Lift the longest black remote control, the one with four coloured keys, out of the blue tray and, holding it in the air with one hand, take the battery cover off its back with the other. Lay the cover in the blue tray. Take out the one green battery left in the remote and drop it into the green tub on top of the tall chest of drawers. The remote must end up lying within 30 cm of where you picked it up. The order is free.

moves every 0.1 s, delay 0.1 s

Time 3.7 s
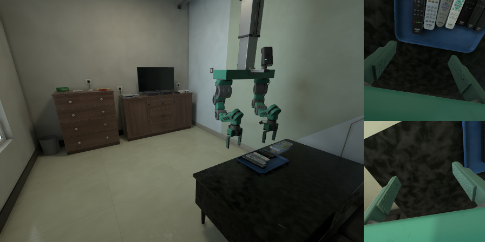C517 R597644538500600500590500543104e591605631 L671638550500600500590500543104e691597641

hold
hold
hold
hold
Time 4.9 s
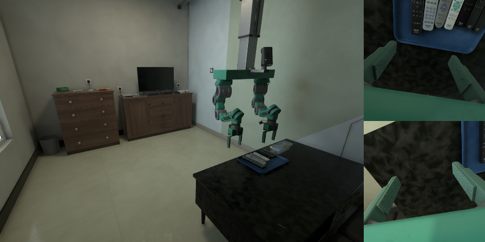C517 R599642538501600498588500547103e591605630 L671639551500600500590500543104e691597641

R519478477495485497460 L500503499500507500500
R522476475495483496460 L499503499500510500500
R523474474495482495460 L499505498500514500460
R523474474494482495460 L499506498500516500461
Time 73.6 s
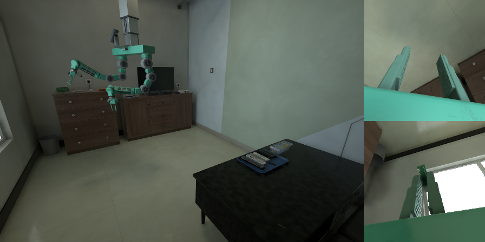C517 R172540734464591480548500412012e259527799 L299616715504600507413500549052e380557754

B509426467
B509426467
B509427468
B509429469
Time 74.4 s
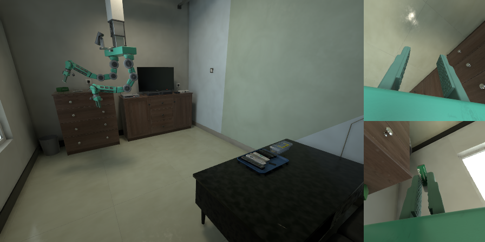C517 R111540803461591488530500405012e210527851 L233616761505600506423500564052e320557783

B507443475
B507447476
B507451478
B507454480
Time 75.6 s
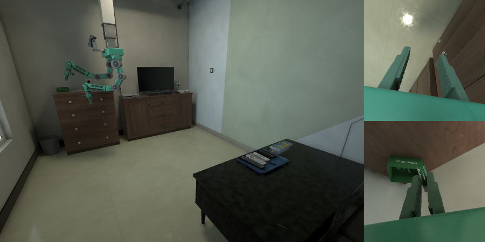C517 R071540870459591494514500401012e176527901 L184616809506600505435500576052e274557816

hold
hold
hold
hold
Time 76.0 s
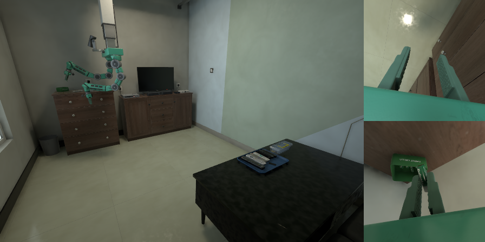C517 R070540873459591494513500401012e175527903 L183616811506600505435500576052e273557818

hold
R496502502500498500500
R491505505501495499500
R484508510502491499500
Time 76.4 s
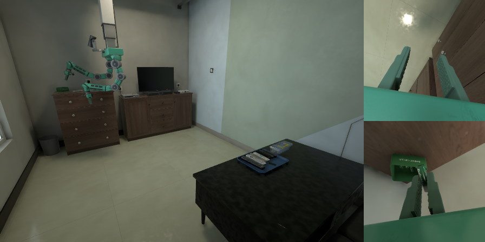C517 R070540873459591494514500401012e175527903 L183616811506600505435500576052e273557818

R478511514503488499500
R473515518503485498500
R470516519504483498500
R468515520504483499500
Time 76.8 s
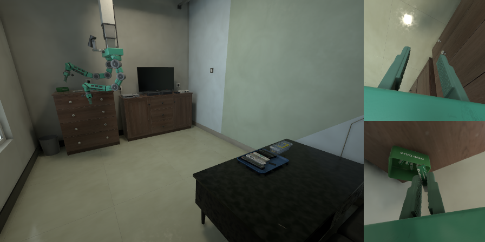C517 R062545878463593491530503405012e169524905 L183616811506600505435500576052e273557818

R469516519504483499500
R469517520503483498500
R471517519503484499500
R476520515503486499500
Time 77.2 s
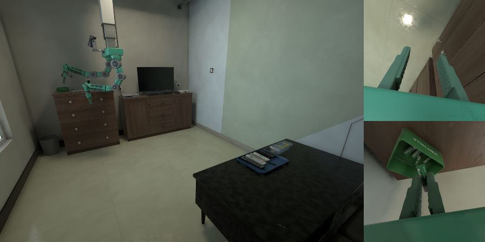C517 R049552886469594488553506415012e159517909 L183616811506600505435500576052e273557818

R482524511502490499500
R490527506501494500500
R495529503
R499529501
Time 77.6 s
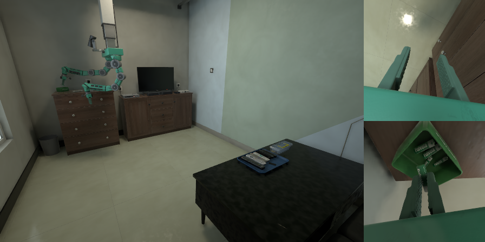C517 R041561892472595486565508425012e152512911 L183616811506600505435500576052e273557818

R500525500
R500520500
R500515500
R500510499
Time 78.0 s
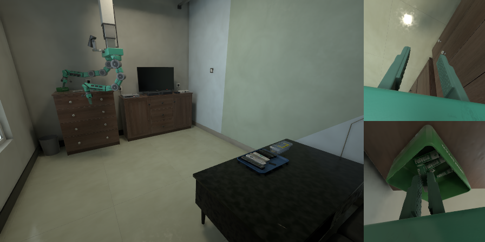C517 R041572892472595486566508425012e153515911 L183616811506600505435500576052e273557818

R500506500
hold
R500502500
hold
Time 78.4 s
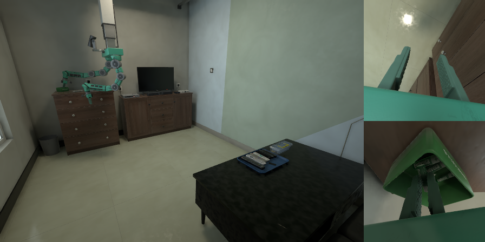C517 R041575892472595486566508425012e153516911 L183616811506600505435500576052e273557818

hold
hold
hold
R501501500500500500512
hold
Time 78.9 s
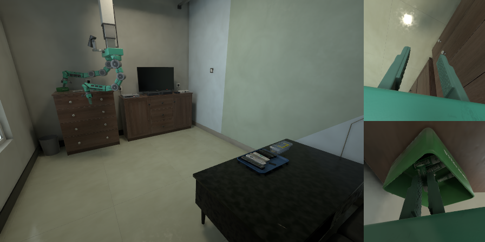C517 R041575892472595486566508425012e152516911 L183616811506600505435500576052e273557818

hold
hold
R499499500
hold
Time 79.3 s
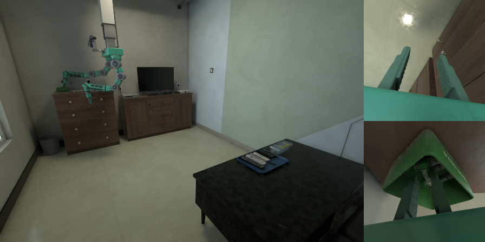C517 R041575892472595486566508425024e153517911 L183616811506600505435500576052e273557818

R500499500
R500496500
R500491500
R499483500
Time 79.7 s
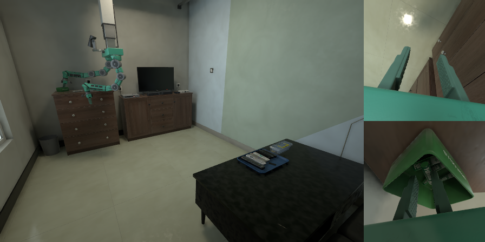C517 R041574892472595486566508425024e153516911 L183616811506600505435500576052e273557818

R500477500
R501470500
R502466500
R506466501e502488500 Le500501500
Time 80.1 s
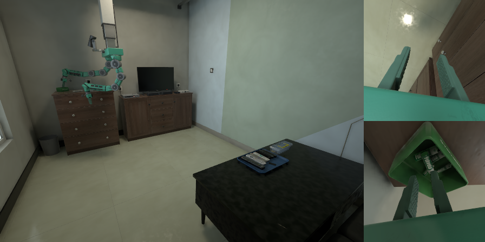C517 R041566892472595486566508425024e152514911 L183616811506600505435500576052e273557818

R511468502e505494501
R519471503e510502501
R524473503e514506502 Le500499500
R525476503
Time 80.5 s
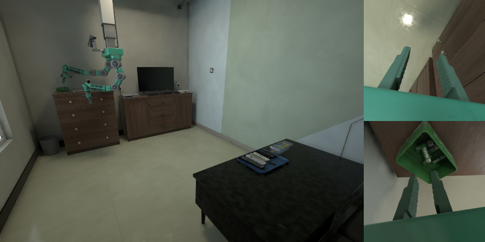C517 R045552892472595486566508425024e155512912 L183616811506600505435500576052e273557818

R522481503
R517486503
R511491502
R506496501
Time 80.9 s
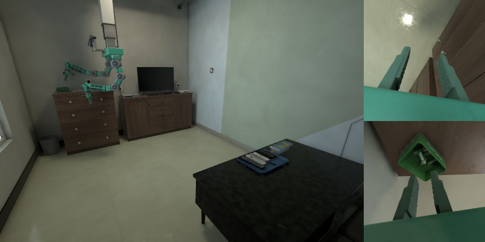C517 R054543894471595486566509425024e161515912 L183616811506600505435500576052e273557818

hold
hold
hold
hold
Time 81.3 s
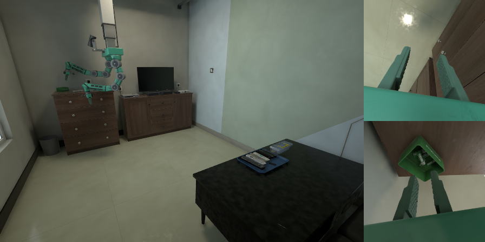C517 R056542894472595486566508425024e162515913 L183616811506600505435500576052e273557818

hold
hold
hold
hold
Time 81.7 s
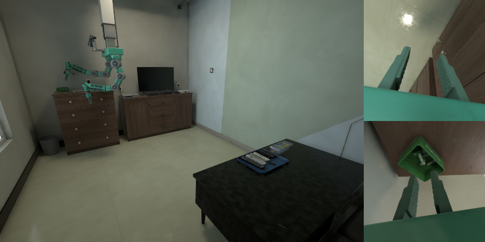C517 R056542894472595486566508425024e162515912 L183616811506600505435500576052e273557818

hold
hold
hold
hold
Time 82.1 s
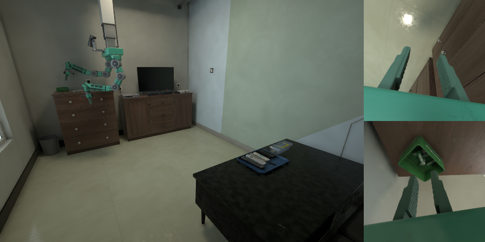C517 R056542894472595486566508425024e162515912 L183616811506600505435500576052e273557818

done
